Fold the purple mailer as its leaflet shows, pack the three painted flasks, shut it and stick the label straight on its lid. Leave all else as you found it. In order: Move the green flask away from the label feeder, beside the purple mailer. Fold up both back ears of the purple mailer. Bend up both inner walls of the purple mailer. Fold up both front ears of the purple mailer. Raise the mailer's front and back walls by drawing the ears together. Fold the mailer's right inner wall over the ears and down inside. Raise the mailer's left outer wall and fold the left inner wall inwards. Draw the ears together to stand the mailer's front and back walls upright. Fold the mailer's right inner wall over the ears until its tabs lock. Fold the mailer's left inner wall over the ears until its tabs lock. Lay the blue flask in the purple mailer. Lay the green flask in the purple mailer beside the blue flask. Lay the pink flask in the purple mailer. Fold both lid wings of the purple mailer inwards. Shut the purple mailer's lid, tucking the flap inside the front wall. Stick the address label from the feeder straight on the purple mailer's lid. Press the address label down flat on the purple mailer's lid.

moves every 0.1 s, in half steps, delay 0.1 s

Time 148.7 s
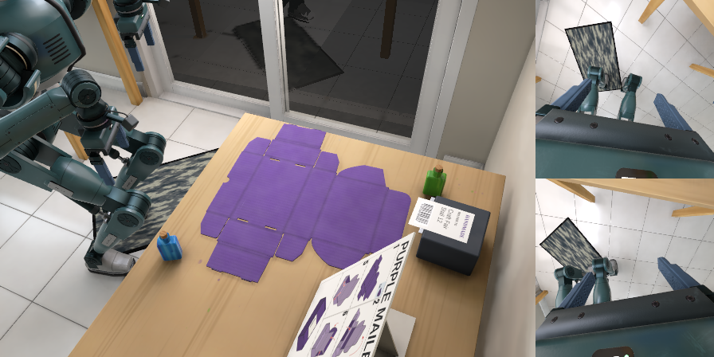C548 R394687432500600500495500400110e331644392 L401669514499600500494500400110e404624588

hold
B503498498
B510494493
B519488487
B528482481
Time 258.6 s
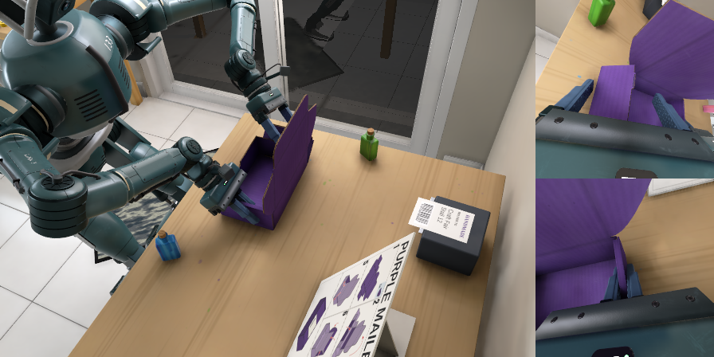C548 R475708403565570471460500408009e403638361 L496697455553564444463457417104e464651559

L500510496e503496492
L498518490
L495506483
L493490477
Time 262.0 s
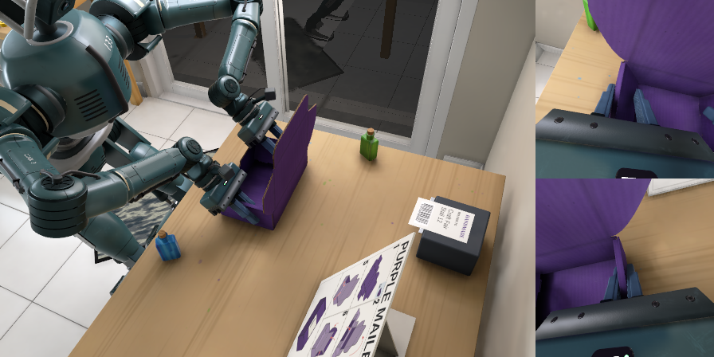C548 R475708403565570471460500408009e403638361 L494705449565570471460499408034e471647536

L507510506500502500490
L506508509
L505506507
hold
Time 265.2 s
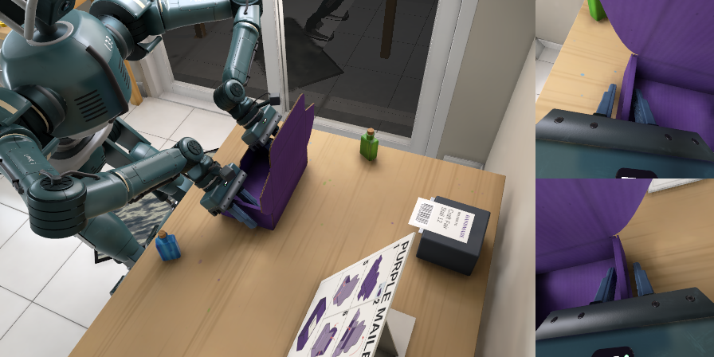C548 R475708403564572472460500408030e402638361 L495709452563573472460500408030e471649538

R487474505e496482502 L487474505
L496490502
hold
hold
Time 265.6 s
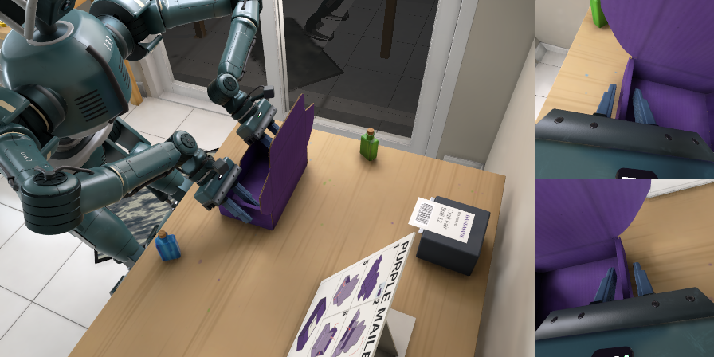C548 R472704404564571472460500408030e402635361 L493705453565571472460500408030e470647539

hold
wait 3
R498500501 L498502501
hold
hold
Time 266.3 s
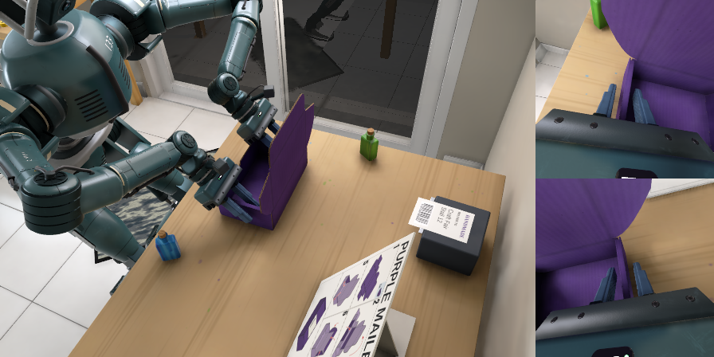C548 R472704404565571472460500408030e402635361 L493705453565571472460500408030e470647539

hold
R485484506 L483484507
R469464513 L467464514
R460454518 L457452517
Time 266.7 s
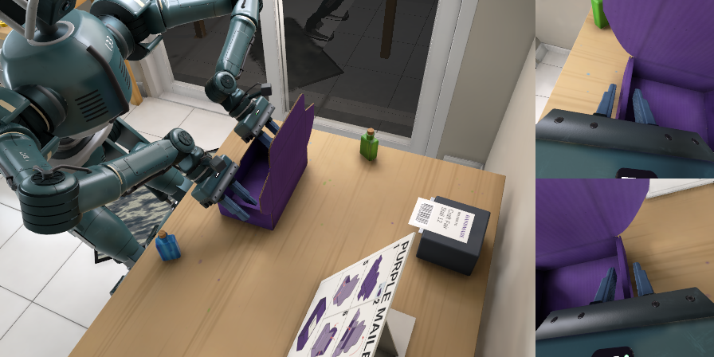C548 R470701405565571472460500408030e401634360 L491702454565571472460500408030e470646540

R455454516503502501503 L459454521496498502500
R445450497511506506500 L474448532486488508500
R436448470522512512512 L493446542471476514504
R438466448540524525500 L512458534455464523500e477500570
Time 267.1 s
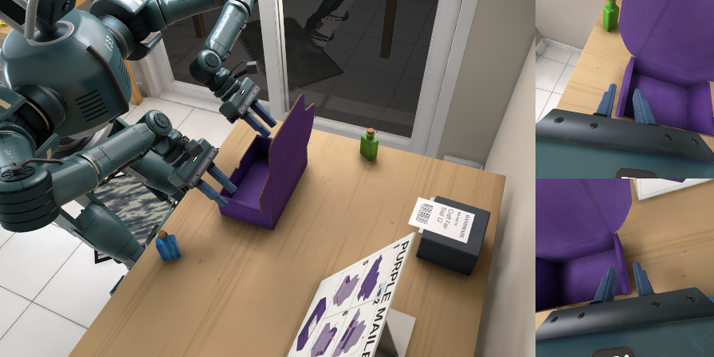C548 R459690406562574474457504410030e395628357 L484691460564571470466492406030e469642545

R442488437553534535518 L524476522444454532504e477516561
R446500431557540539500 L533486512441450535500e480522547
R447502433554544543510 L534488510441452535500e480522541
R446502436549546547500 L537490511442452537500
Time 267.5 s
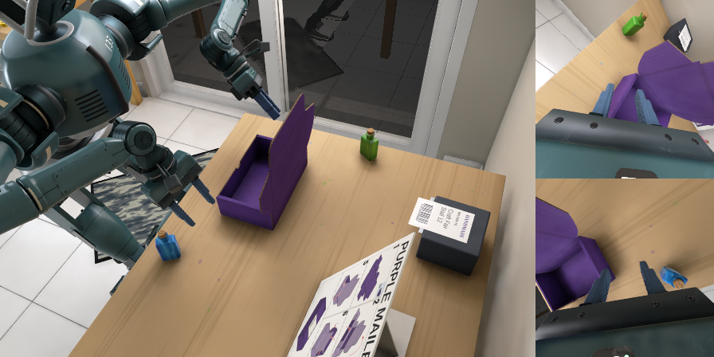C548 R446687392535593494432521429055e373629346 L489685464559571462505449414038e464644558

R442502442545546551510 L539492510442450539505
R434504454540544555500 L540494508445452540500
R432502465535542553500 L544496508446452542503
R456500481520526533500 L554502506446452543500
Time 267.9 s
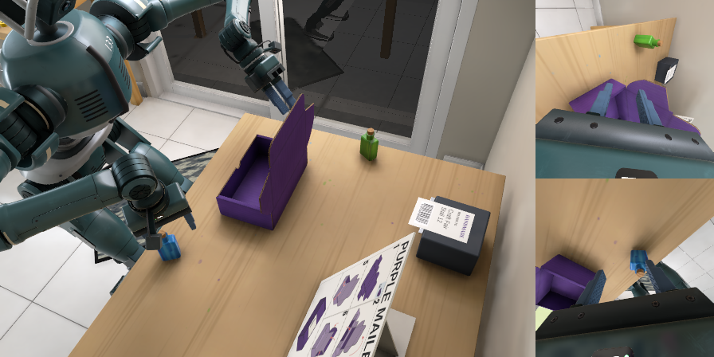C548 R433687380499598521407507463070e363634343 L497683466554569453551428452046e460649566

R485502495507508512500 L561508501446452543503e495516504
L575518498447452545500e501516497
L588524492449454549500
L593530490449456551500
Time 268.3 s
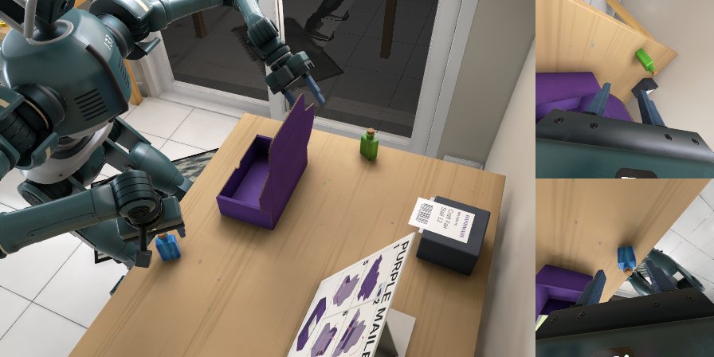C548 R429688379491596527405500470070e361635342 L512686466550567445582443505049e459653567

L594528492451456550505
L594530492452456552500
L589528490456460550500
L553518493473474530500
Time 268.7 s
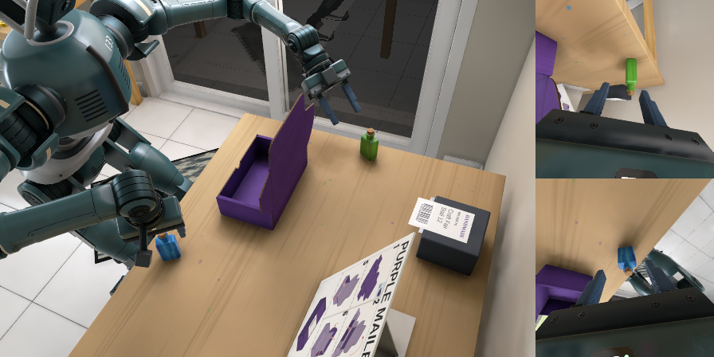C548 R429687379491596527405500470070e362635342 L533692465544563436587488548054e462659559

L518506497491490510500
hold
hold
hold
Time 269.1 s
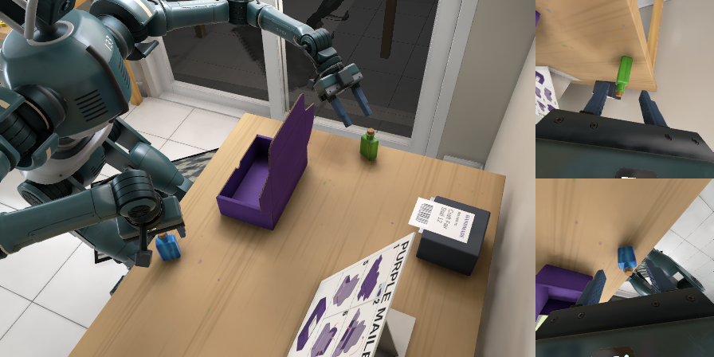C548 R429687379491596527405500470070e362635342 L538693464543562434583501556054e464662555

hold
hold
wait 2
R493530509500510500500 L510520481500508500500
R486560519497520499500e483512496 L518540460500514500500
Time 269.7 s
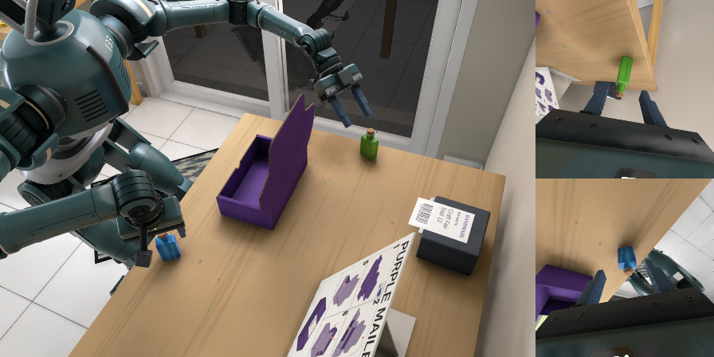C548 R429688379492596527404500471070e362635342 L538694464543562434584500555054e464662555

R487574521500516500500 L523550450500510500500
R490568519500506500468 L524542453500504500468
R495550513500502500500 L518530469
R497528508 L510518483
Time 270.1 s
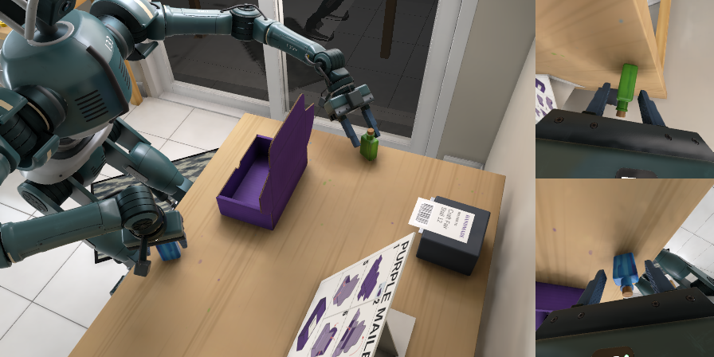C548 R426703383494596527402499480063e360639341 L543703453538562431587500549045e467667543

L504506494
R500502500 L501500497
hold
hold
hold
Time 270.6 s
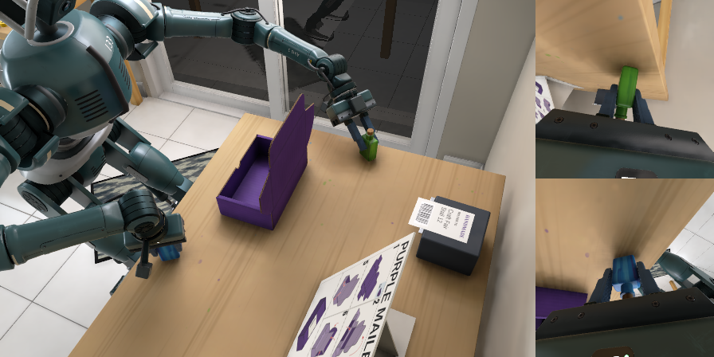C548 R426705384494596527402500480042e360640341 L544705452539562432587500549025e468668540

hold
R517462510494492491500 L484460513508508488500
R536424520489484483500 L465422530518520475500
R557422533481472473500 L442422548529530465500
R576442543476464467500e555456519 L424446557538538454500
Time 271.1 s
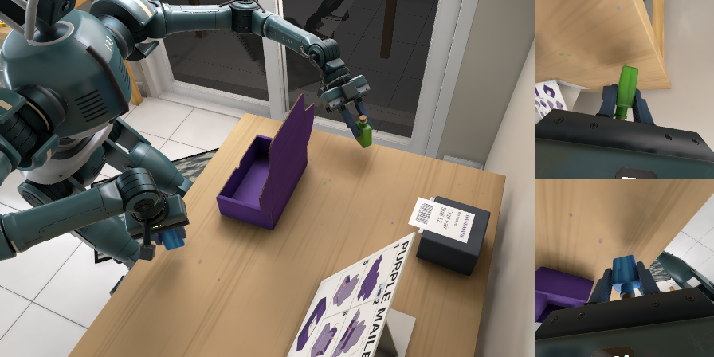C548 R431695387501598521404507472041e362637342 L539694456540563433590485540025e467663546

R584450548470460465500e564456524 L415456561542544450500
R585452550468458463500e569456532 L409458559546548449500
R588464551464458465500 L403468544548550448500
R590478552461458468500 L397480527550550447500
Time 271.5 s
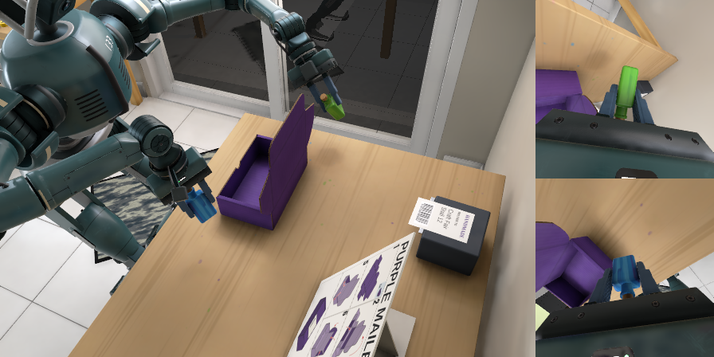C548 R450684397524597502422520441041e376627347 L520684469544567441583444498025e460655564

R594490555457460470500 L394488515552552447500
R593500553456462472500 L403492505549548450500
R592506551455464475500 L440496501531530470500e496484506
R587506549457468479500 L478500500
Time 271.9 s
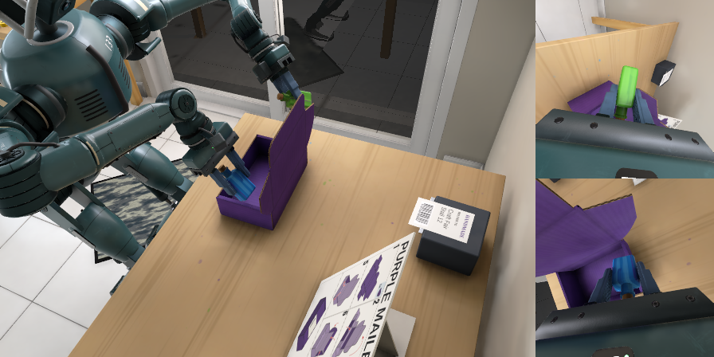C548 R470683410547587482448511416041e395622360 L498682471551569449548428450025e455651572

R553504530471480488500 L498502501502502499500
R518502508490492496500
hold
R499502498
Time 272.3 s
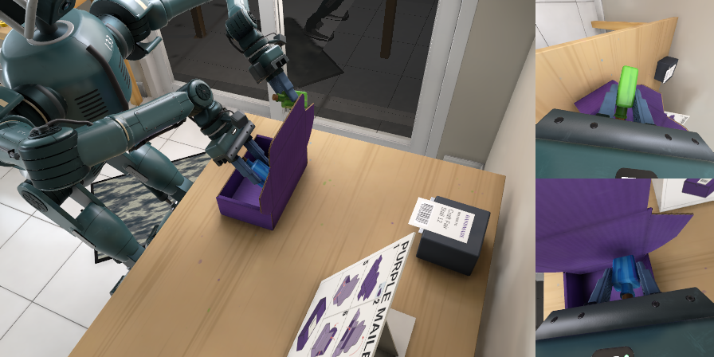C548 R479683415556579475459500409041e406620370 L497682472551570449546428448025e455649572

hold
hold
R498540496e507512501
R498576496499502498500
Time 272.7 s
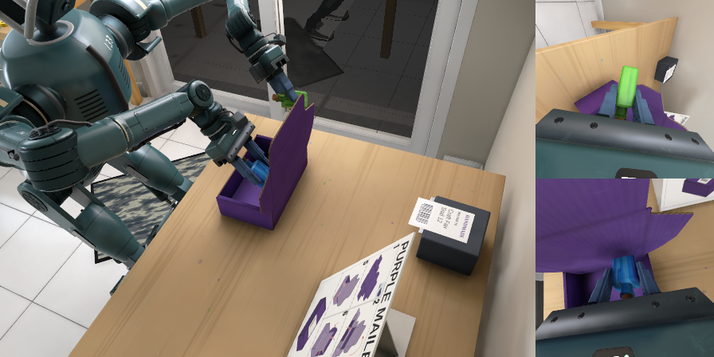C548 R479684415556579475459500409041e406620370 L497682472551570449546428448025e455649572

R499582498
R499570498500500500500
R499552498
R498536501
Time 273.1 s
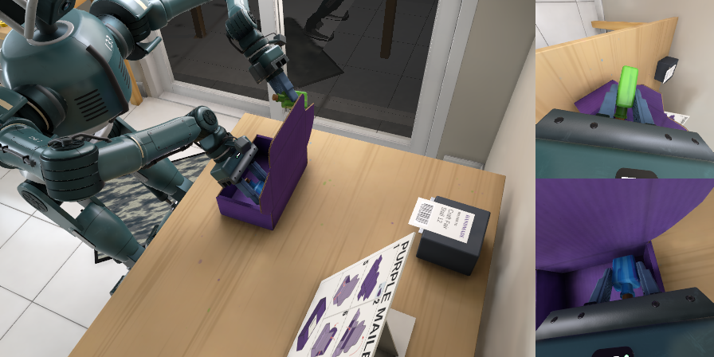C548 R479701414556579474458500409041e409628371 L497682472551570449546428448025e455649572

R491524504
R485516506
R481518508
R483524507
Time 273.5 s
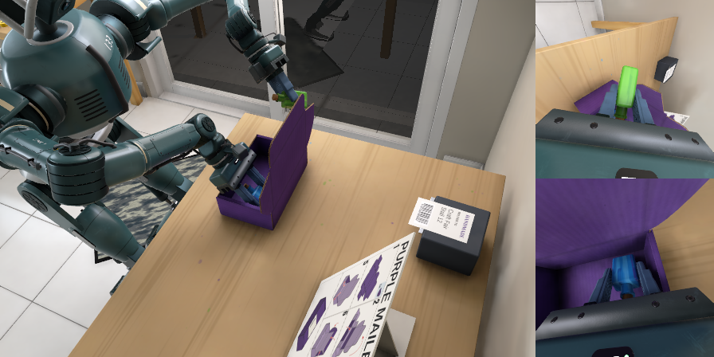C548 R478705415557578474458500409042e411631371 L497682472551570449546428448025e455649572

R492526501
R499524498502500504510
R503518497501500502507
hold
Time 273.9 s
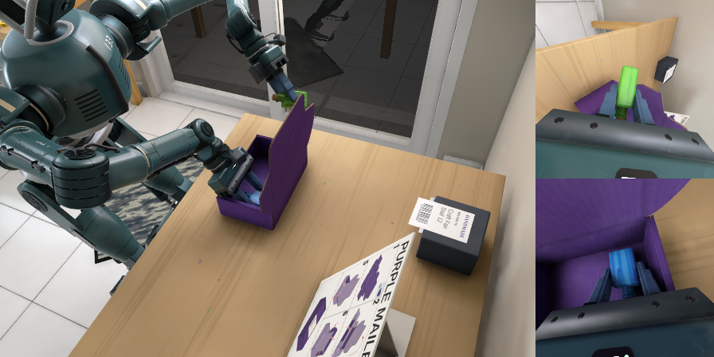C548 R476710416556579475459500409047e411633371 L497682472551570449546428448025e455650572

R500502500
R498494501 L497502493504502498500
R494452502 L477508464522518485500
R488408503502502499510 L453514433541534473500
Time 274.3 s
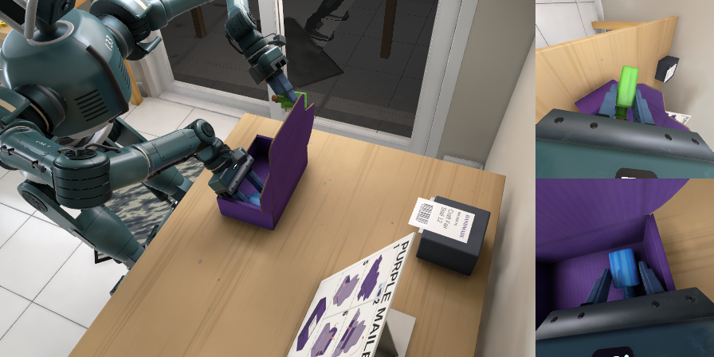C548 R476709416556579474459500409049e411633371 L497682470551570450544429444025e455649572

R476394495507510495500 L442514416550542469500
R469408476516520491500 L446516414552544468500
R466446438530538483500e431486442 L459516411553548470500e543466372
R468482405541556474500e418518426 L472516405555550471500
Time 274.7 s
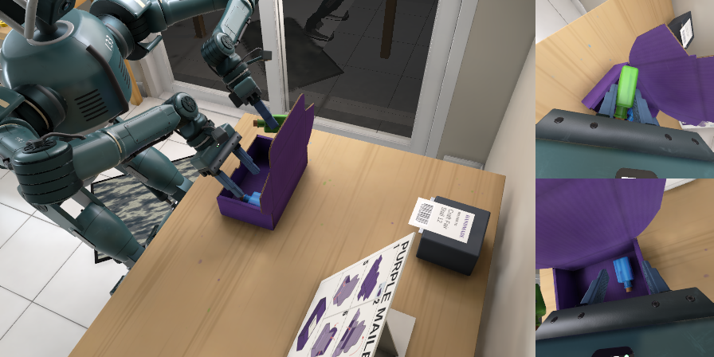C548 R470688412557578475449511415059e403623366 L485686452553575461505451413025e467647550

R469502392549562471500e405540420 L480516404556550473500
R468508390551564473500 L486524408555548475500
R468508390551562473500 L492550432541536483500
R471508391551560473500 L495576461522522491500
